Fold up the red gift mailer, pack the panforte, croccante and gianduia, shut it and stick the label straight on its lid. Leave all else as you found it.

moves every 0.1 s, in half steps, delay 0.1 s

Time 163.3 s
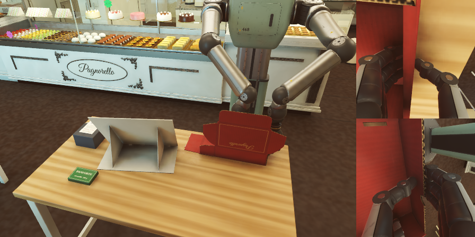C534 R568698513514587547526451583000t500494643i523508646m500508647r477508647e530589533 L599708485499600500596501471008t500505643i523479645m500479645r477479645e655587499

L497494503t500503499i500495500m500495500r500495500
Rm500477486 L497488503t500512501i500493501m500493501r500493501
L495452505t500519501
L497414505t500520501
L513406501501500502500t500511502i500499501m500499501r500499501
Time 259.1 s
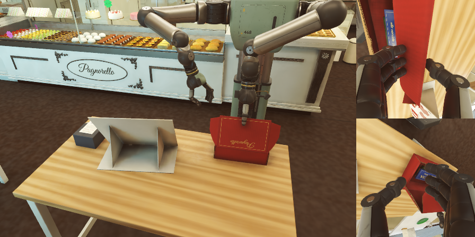C534 R524656526536593490588470538032t500474645i523524646m500524646r477524647e457570591 L566662489494597476475475407030t500524644i523476646m500477646r477477646e629552489

R473502462475450501500 L535418513t500496499m500502500r500502500e539440506
R473502464473448501500 L556432493i500502500r500501500
R477504461473448499500 L576454475t500504501i500498501m500498501r500498501
R476504459473448501500 L590472465
R475504461473450501500 L596482463i500498500m500498500
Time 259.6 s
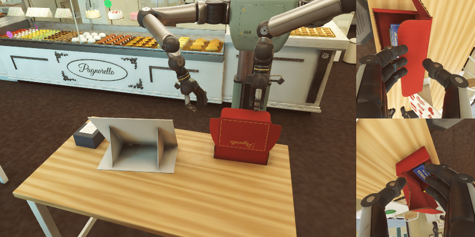C534 R516658514543589487555486582032t500474645i523524646m500524646r477524647e458571589 L582644487493597475475474407028t500523644i523477647m500477647r477477647e649538488

R475504461473450501500 L595486461501504502500e607490504
R480504466470452504500 L587500461498518507500
R487502468467454509500 L576516460495534514500
R492504471464456512500 L560532463495546518500
R499502473462458513500 L544540463493552521500
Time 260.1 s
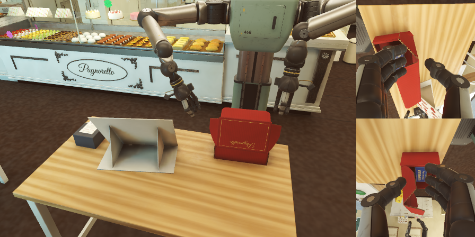C534 R511659504546587483517511598032t500474645i523524646m500524646r477524647e458571586 L602646476482595476460470413031t500525645i523476646m500476646r477477647e677540490

R502504477463462515500e498498501 L534544466492554523500
R502504479461464515500 L532544466492556523500e609582542
R504504478459464516500 L532544464492556523500e586578541
R505504480459464516500 L532542464492554523500e555566533
R505504480459464516500 L531544462492554523500
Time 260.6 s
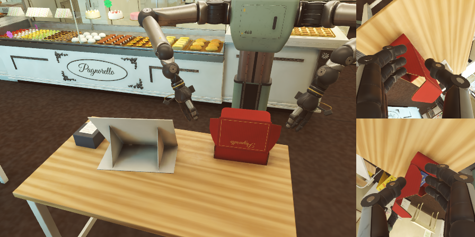C534 R511661497543584466478546586032t500474645i523524646m500524646r477524647e458571588 L611658466453587486431454444031t500525645i523476646m500476646r477477647e707560499

R505506480460466513500 L528540467494550522500
R502506479458466514500 L517524481495532514500
R501506481461466515500 L507508494
R502500491475480509500
L501496504498500501500
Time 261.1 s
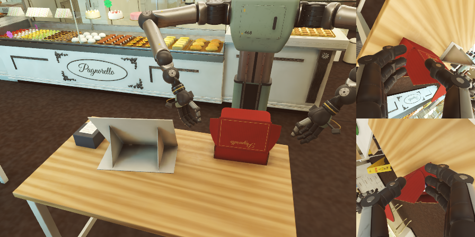C534 R512662491546575451448567553032t500474645i523524646m500524646r477524647e457575591 L616665461440580499424443468031t500525645i523476646m500476646r477477647e711567502

hold
R502498501500500500500
hold
hold
L499500502
